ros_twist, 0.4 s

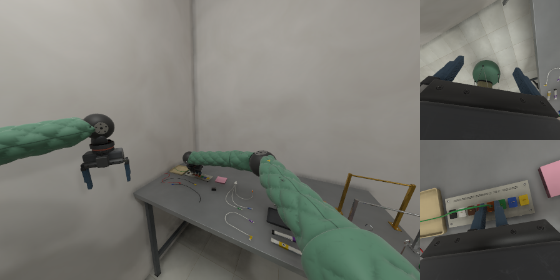R 1080 -384 45, 35 -46 -82, -79 -61 0, 19. L 733 100 294, 0 0 -100, 0 -100 0, 110. Camera 151 -40 588, 87 -41 -27, -43 -90 0

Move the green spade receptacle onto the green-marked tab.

right_twist: {linear: {x: 0.010, y: -0.013, z: -0.022}, angular: {x: 0.00, y: 0.00, z: 0.00}}
right_gripper: {position: 0.019}
left_twist: {linear: {x: 0.000, y: 0.000, z: 0.000}, angular: {x: 0.00, y: 0.00, z: 0.00}}
left_gripper: {position: 0.110}
